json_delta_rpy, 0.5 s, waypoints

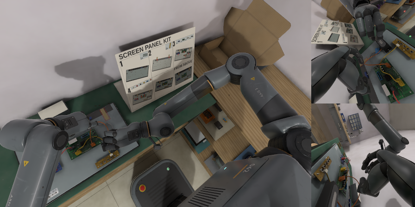R 433 182 114, 56 54 -63, -14 81 57, 11, tips 17 28 107, 26 65 109, 6 44 75, -13 40 67. L 511 251 124, 19 7 -98, -6 100 7, 22, tips 17 -20 108, 26 -74 109, 6 -43 75, -13 -40 67. Base. Camera 280 196 733, 27 -38 -89, -54 -82 18

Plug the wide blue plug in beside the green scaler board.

{"right": {"position": {"x": -0.1, "y": -0.1, "z": 0.0}, "rotation": {"roll": 0.1, "pitch": 0.0, "yaw": 0.1}, "thumb": {"thumb_x": -0.1, "thumb_y": -0.7, "thumb_z": 0.0}, "index": {"index_x": -0.2, "index_y": 0.3, "index_z": 0.1}, "middle": {"middle_x": 0.0, "middle_y": 0.0, "middle_z": -0.7}, "ring": {"ring_x": -0.1, "ring_y": -0.1, "ring_z": -0.3}}, "left": {"position": {"x": 11.5, "y": -98.5, "z": -18.0}, "rotation": {"roll": -0.2, "pitch": 24.9, "yaw": -15.2}, "thumb": {"thumb_x": 0.7, "thumb_y": -0.2, "thumb_z": 0.0}, "index": {"index_x": 0.3, "index_y": 0.5, "index_z": 0.0}, "middle": {"middle_x": 0.0, "middle_y": -0.1, "middle_z": -0.3}, "ring": {"ring_x": -0.2, "ring_y": -0.1, "ring_z": -0.2}}, "base": {"forward": 0.1, "left": 0.0, "turn_left": 0.0}}
